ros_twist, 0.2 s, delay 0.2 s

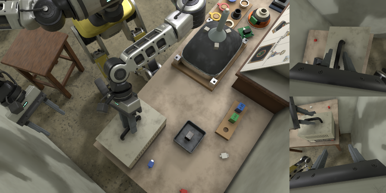R 346 -390 942, 58 28 -77, 44 -90 0, 66. L 481 -196 893, 54 -23 -81, -84 -26 -48, 33. Base. Camera 681 -221 1620, -33 16 -93, 55 83 -5

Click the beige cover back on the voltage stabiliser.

right_twist: {linear: {x: 0.000, y: 0.000, z: 0.000}, angular: {x: 0.00, y: 0.00, z: 0.00}}
right_gripper: {position: 0.066}
left_twist: {linear: {x: -0.083, y: 0.039, z: 0.107}, angular: {x: 0.00, y: 0.00, z: 0.00}}
left_gripper: {position: 0.048}
cmd_vel: {linear: {x: 0.000, y: 0.000}, angular: {z: 0.00}}
